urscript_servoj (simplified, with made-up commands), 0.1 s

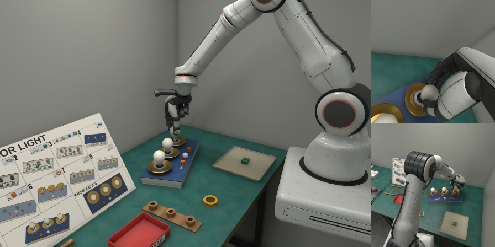R joints 16 32 104 -66 25 78, 674 -237 111, -1 0 -100, 67 -75 0, 34, tips 22 37 176, 33 92 178, 8 92 178, -14 58 81, -31 59 73. Torso joints 576. Base. Camera 151 775 594, 39 -84 -37, -91 -41 -1
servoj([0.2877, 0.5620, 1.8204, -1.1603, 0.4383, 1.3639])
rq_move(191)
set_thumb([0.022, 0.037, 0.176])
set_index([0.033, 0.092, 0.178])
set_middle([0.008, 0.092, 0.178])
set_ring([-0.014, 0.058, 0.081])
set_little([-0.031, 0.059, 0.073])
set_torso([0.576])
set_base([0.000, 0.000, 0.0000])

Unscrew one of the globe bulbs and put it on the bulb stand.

servoj([0.3156, 0.5443, 1.8543, -1.1574, 0.3250, 1.3212])
rq_move(216)
set_thumb([0.022, 0.036, 0.176])
set_index([0.033, 0.091, 0.178])
set_middle([0.009, 0.092, 0.178])
set_ring([-0.014, 0.058, 0.083])
set_little([-0.031, 0.059, 0.075])
